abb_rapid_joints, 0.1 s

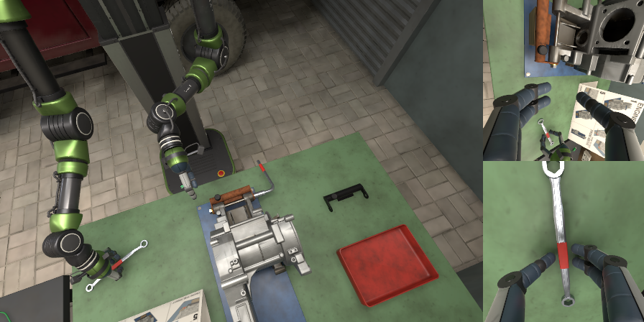R joints 15 17 63 27 -52 132, 600 -320 799, -5 -2 -100, -93 -37 5, 24, tips 0 -21 145, 12 20 147, -12 20 147. L joints -41 -10 114 -59 -52 -121, 503 29 992, 57 4 -82, 82 5 57, 38, tips 0 28 145, 12 -27 146, -12 -27 146. Torso joints 725. Base. Camera 794 129 1682, -43 10 -90, 33 94 -5
T_ROB_R: MoveAbsJ [14.7,17.4,63.1,26.9,-52.4,132.5], vmax, fine, tool0;
T_ROB_R: g_MoveTo 23.7;
T_ROB_R: Set_thumb [0.0,-20.8,145.3];
T_ROB_R: Set_index [11.5,20.0,146.8];
T_ROB_R: Set_middle [-11.5,20.0,146.8];
T_ROB_L: MoveAbsJ [-40.9,-10.3,114.0,-58.8,-52.4,-121.1], vmax, fine, tool0;
T_ROB_L: g_MoveTo 37.7;
T_ROB_L: Set_thumb [0.0,28.1,145.4];
T_ROB_L: Set_index [11.5,-26.6,146.4];
T_ROB_L: Set_middle [-11.5,-26.7,146.3];
Set_torso [724.5];
Set_base [0.0,0.0,0.0];

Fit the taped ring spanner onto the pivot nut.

T_ROB_R: MoveAbsJ [14.7,17.8,61.4,27.4,-51.2,131.7], vmax, fine, tool0;
T_ROB_R: g_MoveTo 23.6;
T_ROB_R: Set_thumb [0.0,-21.1,145.4];
T_ROB_R: Set_index [11.5,19.8,146.1];
T_ROB_R: Set_middle [-11.5,19.8,146.1];
T_ROB_L: MoveAbsJ [-40.9,-10.3,113.9,-58.7,-52.4,-121.1], vmax, fine, tool0;
T_ROB_L: g_MoveTo 37.9;
T_ROB_L: Set_thumb [0.0,27.5,145.3];
T_ROB_L: Set_index [11.5,-27.4,146.7];
T_ROB_L: Set_middle [-11.5,-27.5,146.3];
Set_base [0.0,-0.1,0.0];
